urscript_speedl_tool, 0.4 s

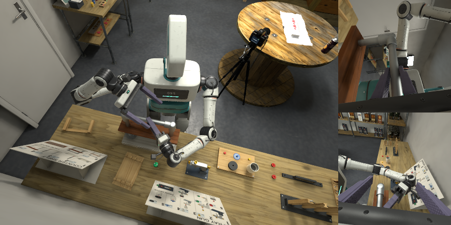R -40 689 387, 76 57 -30, -37 0 -93, 128. L -73 868 441, -54 -1 84, 0 -100 -1, 26. Base. Camera 1194, 4 87 50, 100 -5 0

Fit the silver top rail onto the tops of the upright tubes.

speedl(in_tool([0.000, 0.000, 0.000, 0.00, 0.00, 0.00]), a=5) # right
rq_move(1) # right
speedl(in_tool([-0.001, -0.023, 0.000, 0.00, 0.00, 0.00]), a=5) # left
rq_move(255) # left
set_base([0.000, 0.000, 0.000])
